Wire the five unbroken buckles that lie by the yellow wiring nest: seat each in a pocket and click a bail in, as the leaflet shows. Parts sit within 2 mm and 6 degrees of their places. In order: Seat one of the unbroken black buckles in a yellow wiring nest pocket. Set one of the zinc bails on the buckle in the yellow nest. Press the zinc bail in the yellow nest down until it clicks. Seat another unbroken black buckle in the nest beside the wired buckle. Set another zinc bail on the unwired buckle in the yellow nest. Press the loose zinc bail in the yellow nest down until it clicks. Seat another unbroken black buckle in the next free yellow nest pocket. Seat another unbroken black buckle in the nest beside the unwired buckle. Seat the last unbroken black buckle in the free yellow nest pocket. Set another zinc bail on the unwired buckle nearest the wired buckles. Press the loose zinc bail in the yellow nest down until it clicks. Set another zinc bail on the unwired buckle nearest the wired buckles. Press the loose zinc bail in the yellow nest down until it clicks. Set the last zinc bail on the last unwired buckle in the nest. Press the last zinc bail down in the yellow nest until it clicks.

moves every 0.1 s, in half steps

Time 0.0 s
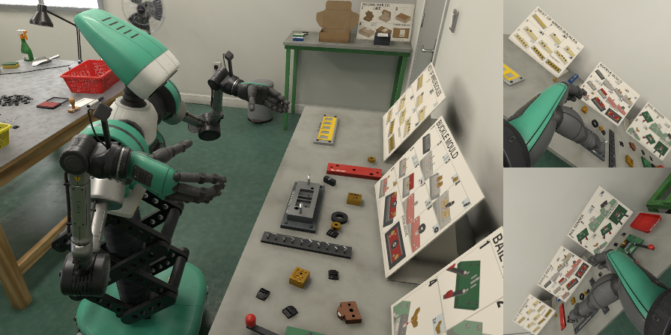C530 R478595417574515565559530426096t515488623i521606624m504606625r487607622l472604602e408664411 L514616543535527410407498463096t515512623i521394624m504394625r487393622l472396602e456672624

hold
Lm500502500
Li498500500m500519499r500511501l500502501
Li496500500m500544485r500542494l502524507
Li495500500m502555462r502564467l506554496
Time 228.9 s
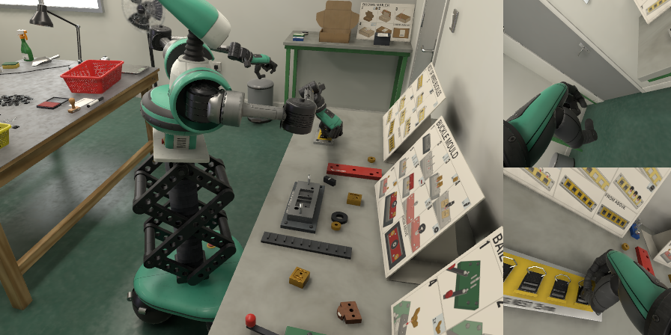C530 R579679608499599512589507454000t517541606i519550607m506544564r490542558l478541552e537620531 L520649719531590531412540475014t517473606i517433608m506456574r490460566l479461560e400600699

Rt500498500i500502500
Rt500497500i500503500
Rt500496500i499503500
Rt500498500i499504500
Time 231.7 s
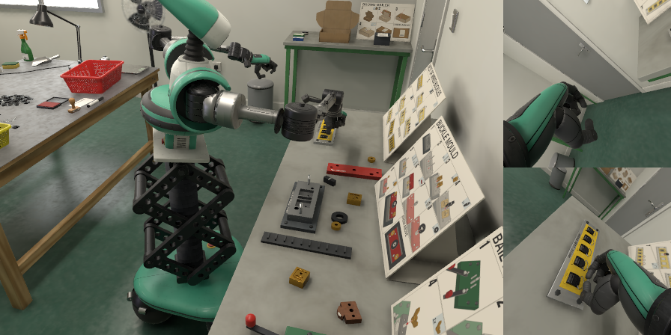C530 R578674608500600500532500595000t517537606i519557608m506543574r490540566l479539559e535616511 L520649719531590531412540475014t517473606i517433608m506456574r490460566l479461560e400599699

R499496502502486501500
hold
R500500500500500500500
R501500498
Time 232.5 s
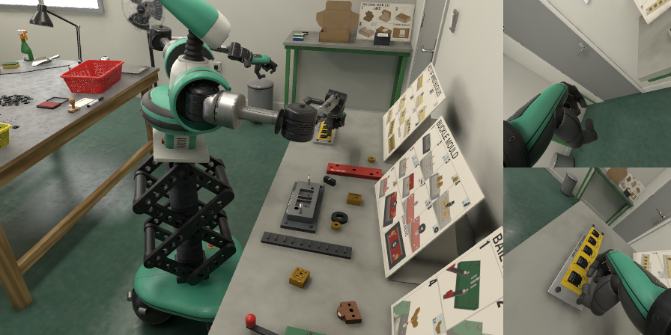C530 R578676609500600500525500597005t517532606i518562608m506543574r490540566l479539559e535617511 L520649719531590531412540475014t517473606i517433608m506456574r490460566l479461560e400599699

R500514500
R500514500
R500516500
R500516500
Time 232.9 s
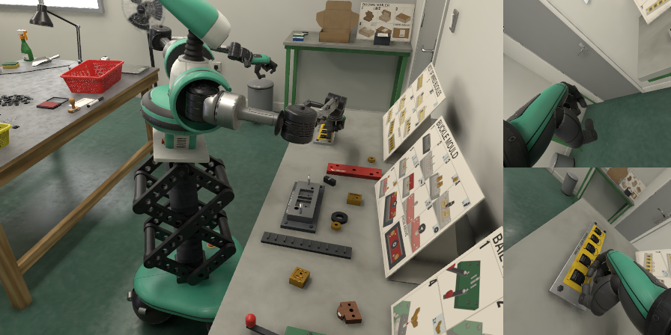C530 R578679609500600500525500597006t517532606i518562608m506543574r490540566l479539559e535618512 L520649719531590531412540475014t517473606i517433608m506456574r490460566l479461560e400599699

R500514500
R500516500
R498522499
R499528497t501500501
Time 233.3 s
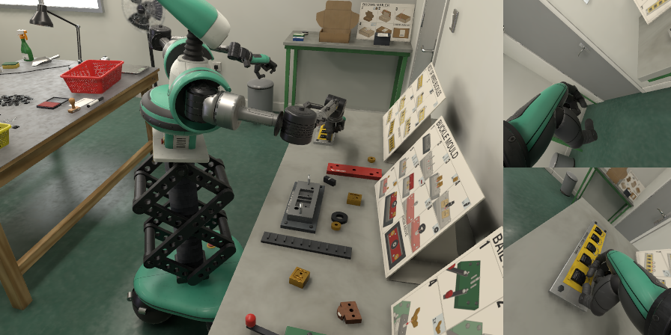C530 R578680609501600501525499597004t517533605i518561606m506543574r490540566l479539559e535619512 L520649719532590531412540475014t517473606i517433608m506456574r490460566l479461560e400599699

R499532497
R498536496i499501503
R499538497t501500502i500501502
Rt501502501i500498501m500500497r500500497l500500498
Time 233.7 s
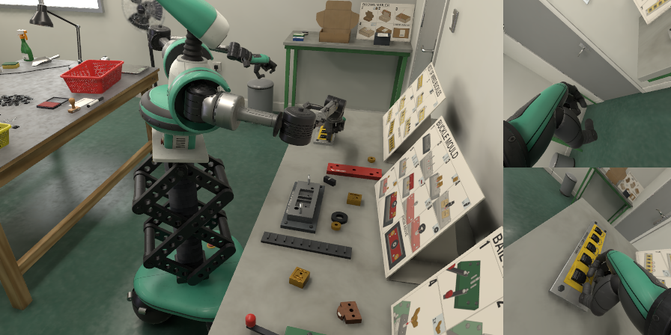C530 R578680609501600502525498597004t517534604i518561605m506543574r490540566l479539559e534620512 L520648718532590531412540475014t517473606i517433608m506456574r490460566l479461560e400599699

R499530497
R499518497m500500497r500500497l501500497
R499504497m500500497r500500497
R498490499t501502501m500500497r500500497l501501498
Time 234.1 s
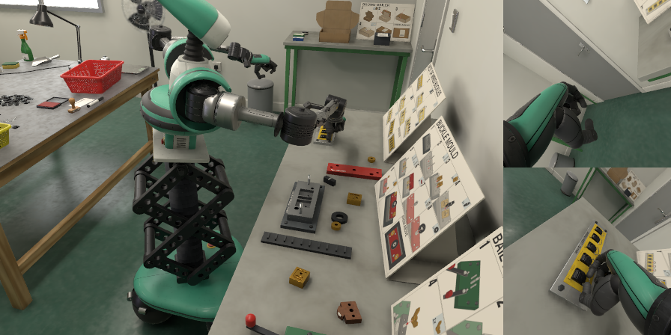C530 R578680609500600501525499597002t517535605i518559606m507543570r490540562l479539556e535620512 L520649719531590531412540475014t517473606i517433608m506456574r490460566l479461560e400600699

R498480499m500500497r500500497l500500498e503482499
R498470499t500500501m500500497r500501498l500500498
R498470499t500497501i500502501m500501500r499501500
R500480500500502500500m500500506r500500504l500500503
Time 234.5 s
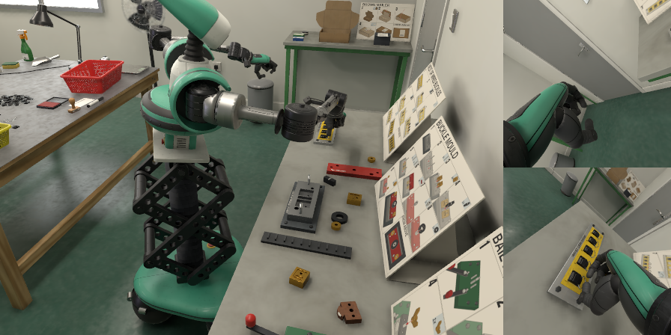C530 R578675609500600500525500597003t518534606i518560607m507544567r490541560l479539554e535617511 L520649719531590531412540475014t517473606i517433608m506456574r490460566l479461560e400600699

R502490501
R500496500m500500506r500499503
R500498500r500500502l500500502
Rr500500502l500500502
hold
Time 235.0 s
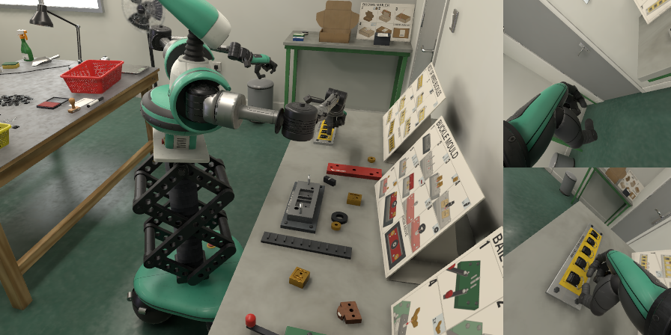C530 R578674609500600500525500597005t518533606i518561608m507544575r490540565l479539559e535616511 L520649719531590531412540475014t517473606i517433608m506456574r490460566l479461560e400600699

R498496499t500494501i499506500
R500490500t499489501i498511500
R498478496501504498500t498486501i498516500
R493464493502506497500t496484507i497517508
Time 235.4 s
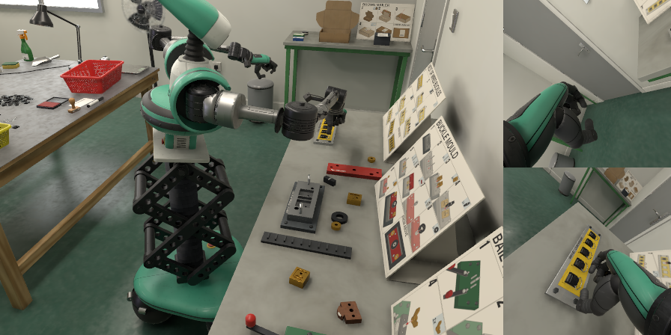C530 R578671608501600501527499596024t516520607i516575608m507544575r490540566l479539559e535615510 L521649719531590531412540475014t517473606i517433608m506456574r490460566l479461560e400600699

R485450483506512490500t497487509i499511509
R473436471512520482500
R462430456518530476500i500503504
R453428448526536471500t501498502
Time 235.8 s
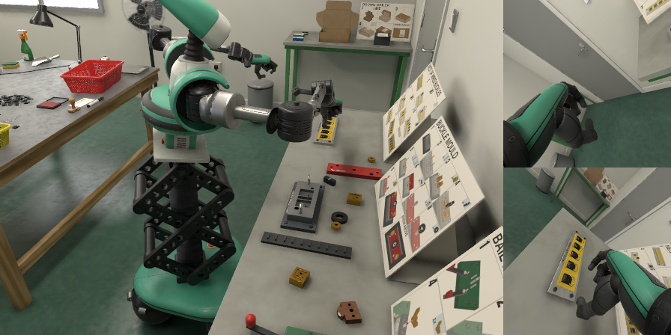C530 R572658602516598509541485590040t514510616i515584618m507544575r490540566l479539559e530610498 L521649719531590531412540475014t517473606i517433608m506456574r490460566l479461560e400600699

R449432446530536472500
R452438453531532475500t501499501
R464452463525526480500
R477468476518518488500
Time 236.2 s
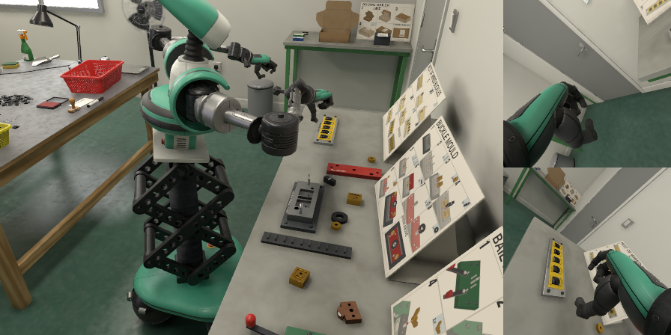C530 R564646593536591523554460574041t515508617i515585618m507544575r490540566l479539559e519611481 L520649719532590531412540475014t517473606i517433608m506456574r490460566l479461560e400600699

R487484487509510494500
R494494494
R499498497500502500500
hold
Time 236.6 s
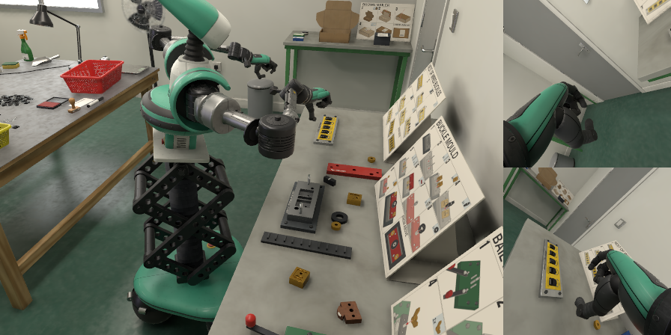C530 R563644592538589524556457571041t515508617i515585618m507544575r490540566l479539559e517612479 L520649719531590531412540475014t517473606i517433608m506456574r490460566l479461560e400600699

hold
hold
hold
hold
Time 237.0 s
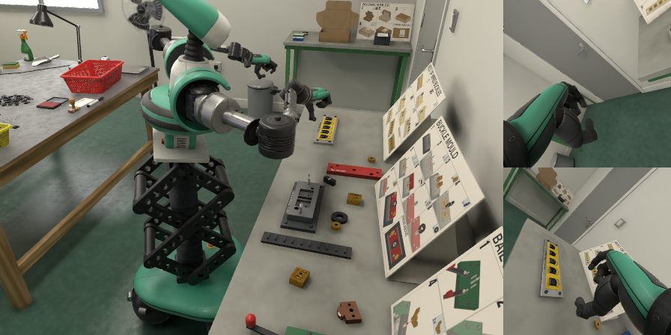C530 R563644592538589524556457571041t515508617i515585618m507544575r490540566l479539559e517612479 L520649719531590531412540475014t517473606i517433608m506456574r490460566l479461560e400600699

hold
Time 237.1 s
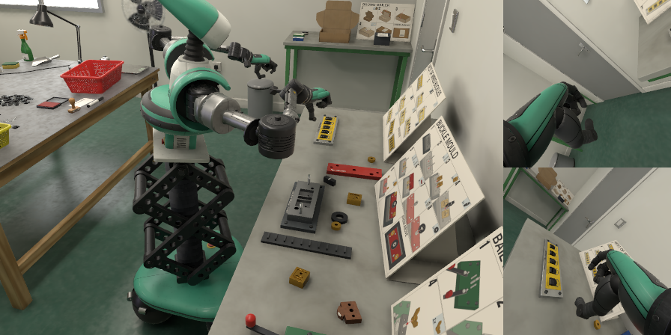C530 R563644592538589524556457571041t515508617i515585618m507544575r490540566l479539559e517612479 L520649719531590531412540475014t517473606i517433608m506456574r490460566l479461560e400600699

R500500500
done
